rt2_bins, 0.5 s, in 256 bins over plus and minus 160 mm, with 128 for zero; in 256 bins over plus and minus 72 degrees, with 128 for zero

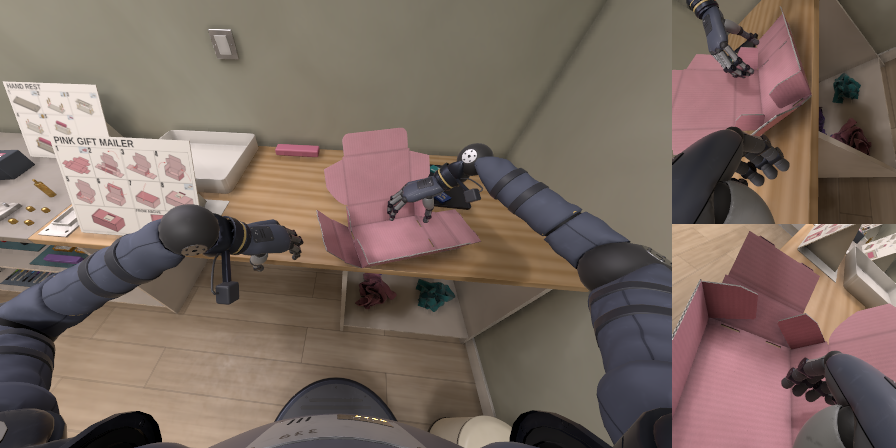R 583 -218 886, -1 0 -100, 13 99 0, 83, tips 15 -3 124, 21 96 126, 4 96 125, -12 97 122, -28 97 106. L 407 134 931, 19 13 -97, -47 88 3, 65, tips 14 -6 125, 21 -86 126, 4 -87 125, -13 -87 122, -27 -85 110. Base. Head 0 49. Camera 128 0 1374, 66 0 -75, 0 -100 0

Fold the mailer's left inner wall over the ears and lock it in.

0 130 125 80 128 128 147 33 128 128 128 128 128 128 128 128 128 128 128 128 128 128 128 111 125 135 125 149 148 82 128 128 128 128 128 128 128 128 128 128 128 128 129 128 128 128 128 128 128 128
